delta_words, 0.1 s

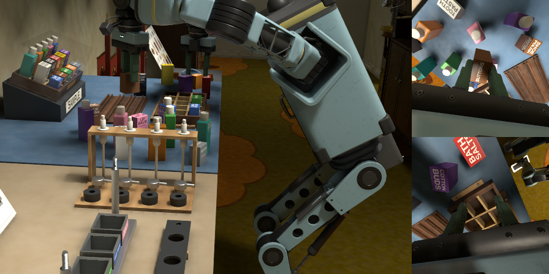R -13 416 1982, -1 100 -2, 93 0 -36, 52. L -186 340 1529, 0 100 0, -63 0 78, 29. Base. Camera 525, 1 31 95, 100 -4 0

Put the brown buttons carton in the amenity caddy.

R up 1 away 52 tipaway 1 cw 4 L right 22 down 1 away 31 cw 18 close 6 B500500500
